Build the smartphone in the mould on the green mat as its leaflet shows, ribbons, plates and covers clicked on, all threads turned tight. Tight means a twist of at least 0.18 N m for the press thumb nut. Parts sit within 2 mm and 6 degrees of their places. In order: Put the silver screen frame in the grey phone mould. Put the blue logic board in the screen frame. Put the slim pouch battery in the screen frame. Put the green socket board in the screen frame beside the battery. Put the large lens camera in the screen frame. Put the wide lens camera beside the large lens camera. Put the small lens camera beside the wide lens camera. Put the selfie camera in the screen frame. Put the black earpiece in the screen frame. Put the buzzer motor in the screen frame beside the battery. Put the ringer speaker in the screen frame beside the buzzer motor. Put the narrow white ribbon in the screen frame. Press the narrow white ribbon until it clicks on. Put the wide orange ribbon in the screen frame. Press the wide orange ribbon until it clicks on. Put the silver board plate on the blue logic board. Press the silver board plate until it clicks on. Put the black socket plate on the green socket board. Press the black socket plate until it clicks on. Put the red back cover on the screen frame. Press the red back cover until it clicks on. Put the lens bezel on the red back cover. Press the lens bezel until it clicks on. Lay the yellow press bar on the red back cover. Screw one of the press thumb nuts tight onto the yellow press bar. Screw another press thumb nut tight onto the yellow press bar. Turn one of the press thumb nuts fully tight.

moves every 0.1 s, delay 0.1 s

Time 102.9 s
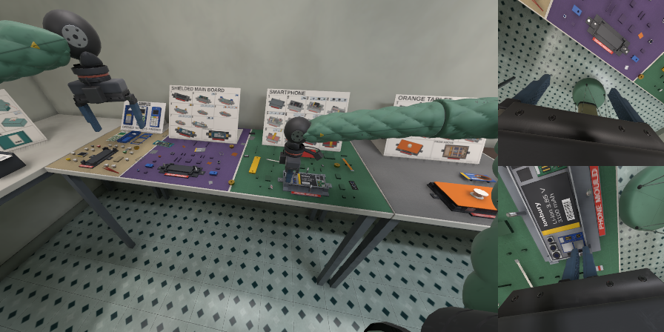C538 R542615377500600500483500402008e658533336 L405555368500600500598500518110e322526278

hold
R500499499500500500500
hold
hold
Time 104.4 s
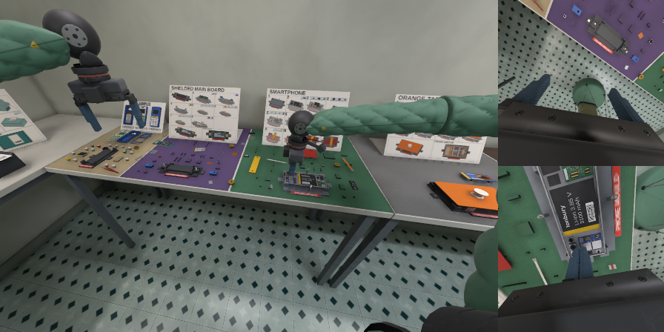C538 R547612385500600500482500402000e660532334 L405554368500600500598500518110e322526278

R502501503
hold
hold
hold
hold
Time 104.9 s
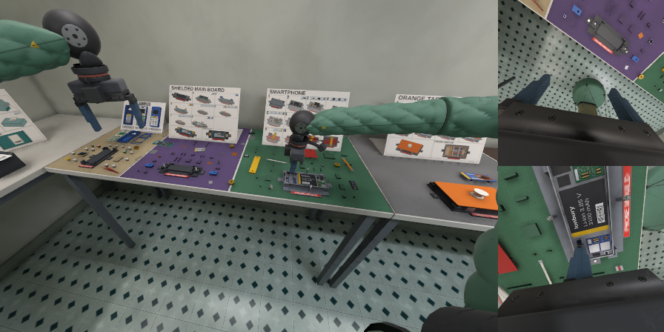C538 R548613388500600500482500402000e660533334 L405555368500600500598500518110e322526277

R500500499
R500502499
R500502499
R500501499
R500500499
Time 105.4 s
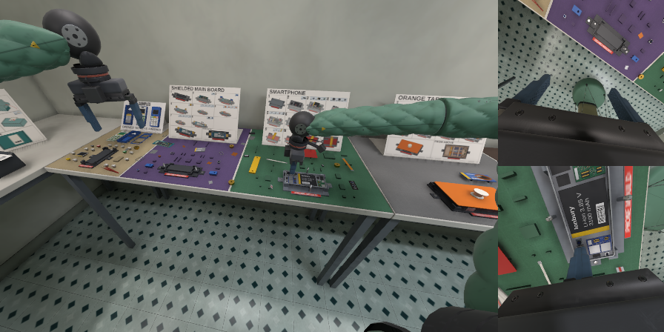C538 R548615388500600500482500402000e660533334 L405555368500600500598500518110e322526277

hold
R501499499
hold
R502499499
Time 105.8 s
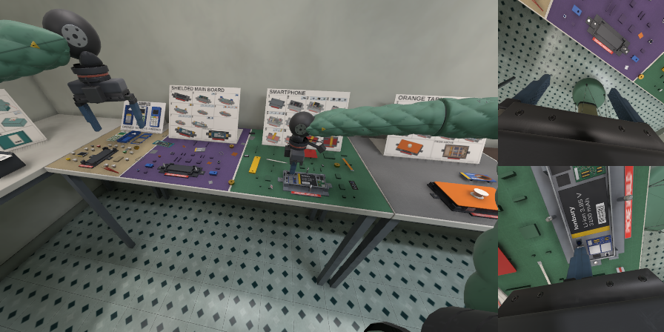C538 R548615388500600500482500402000e660533334 L405555368500600500598500518110e322526277

hold
R501499498
R501499498
hold
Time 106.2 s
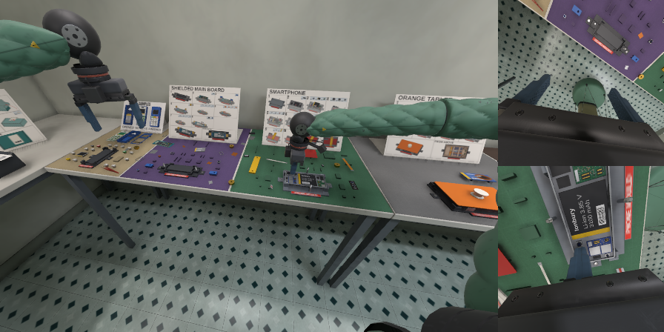C538 R549615387500600500482500402000e660533334 L405555368500600500598500518110e322526277

hold
R500496499
R500493499
hold
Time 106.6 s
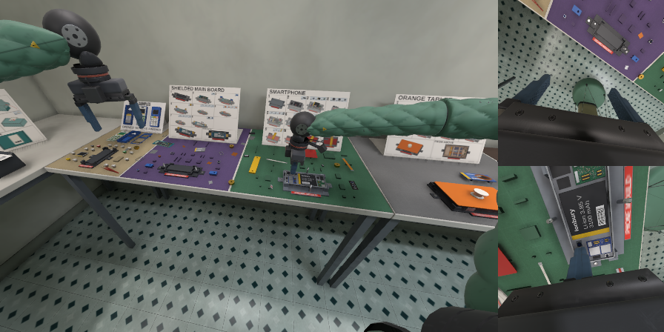C538 R549614387500600500482500402000e660533333 L405555368500600500598500518110e322526277

R501497499
R506499498
R512499497
R515499497
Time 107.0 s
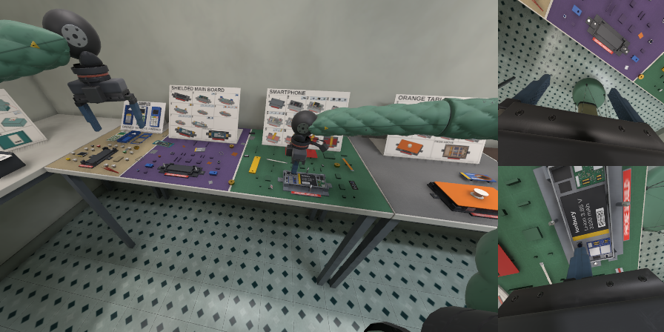C538 R551613387500600500482500402000e663534331 L405555368500600500598500518110e322526277

R513498497
R508498497
hold
hold
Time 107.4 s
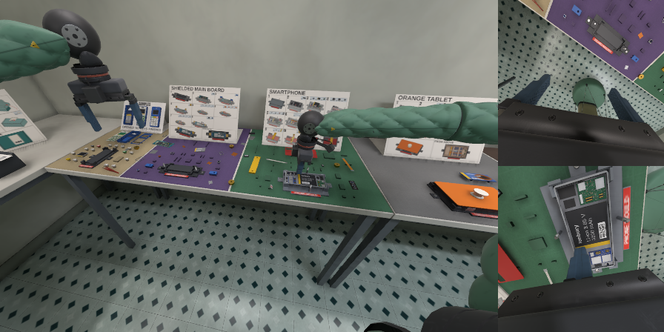C538 R555613386500600500482500402000e665535328 L405554368500600500598500518110e321526278

hold
hold
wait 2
R500495499500500500523
R501492500e497496503
